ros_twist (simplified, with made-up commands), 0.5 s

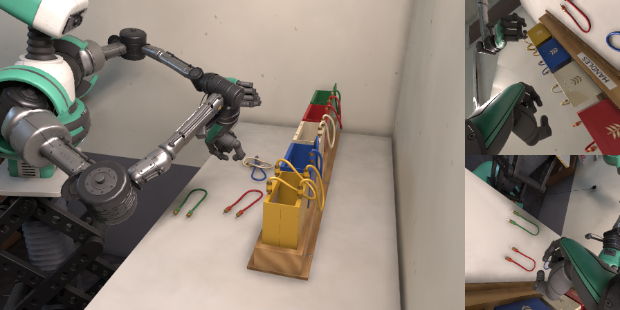R 510 -159 159, 50 7 -86, -61 74 -29, 10, tips 18 29 107, 18 65 108, 6 43 74, -10 41 66, -21 39 60. L 629 93 233, 99 -8 -12, 8 100 -1, 10, tips 17 -29 107, 18 -65 108, 6 -43 74, -10 -40 66, -21 -39 60. Base. Camera 388 -1157 641, 11 90 -42, 99 -12 -1

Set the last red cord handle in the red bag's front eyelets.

right_twist: {linear: {x: -0.010, y: 0.048, z: -0.136}, angular: {x: -0.27, y: 0.54, z: 0.41}}
right_gripper: {position: 0.010}
right_thumb: {thumb_x: 0.000, thumb_y: 0.000, thumb_z: 0.000}
right_index: {index_x: 0.000, index_y: 0.000, index_z: 0.000}
right_middle: {middle_x: 0.000, middle_y: 0.000, middle_z: 0.000}
right_ring: {ring_x: 0.000, ring_y: 0.000, ring_z: 0.000}
right_little: {little_x: 0.000, little_y: 0.000, little_z: 0.000}
left_twist: {linear: {x: 0.000, y: 0.000, z: 0.000}, angular: {x: 0.00, y: 0.00, z: 0.00}}
left_gripper: {position: 0.010}
left_thumb: {thumb_x: 0.000, thumb_y: 0.000, thumb_z: 0.000}
left_index: {index_x: 0.000, index_y: 0.000, index_z: 0.000}
left_middle: {middle_x: 0.000, middle_y: 0.000, middle_z: 0.000}
left_ring: {ring_x: 0.000, ring_y: 0.000, ring_z: 0.000}
left_little: {little_x: 0.000, little_y: 0.000, little_z: 0.000}
cmd_vel: {linear: {x: 0.000, y: 0.000}, angular: {z: 0.000}}
